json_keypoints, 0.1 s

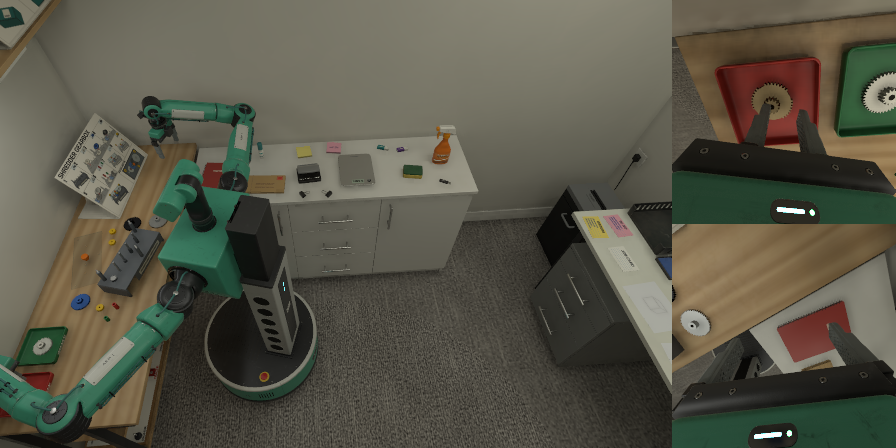R 457 -461 215, 1 0 -100, -8 -100 0, 110. L 553 557 58, 0 0 -100, 1 -100 0, 34. Base. Camera -552 720 1406, 13 -60 -79, -98 -20 0
{"right": {"points": [456.0, -461.0, 335.3, 461.7, -396.2, 215.3, 451.7, -525.8, 215.2]}, "left": {"points": [552.5, 557.1, 177.8, 553.0, 530.0, 57.8, 552.7, 584.1, 57.8]}, "base": [0.0, 0.0, 0.000]}

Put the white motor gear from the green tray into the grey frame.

{"right": {"points": [456.5, -461.6, 334.9, 462.1, -396.6, 215.0, 452.1, -526.2, 214.7]}, "left": {"points": [565.3, 514.4, 190.8, 565.7, 487.6, 70.8, 565.5, 541.7, 70.9]}, "base": [0.0, -0.1, 0.000]}
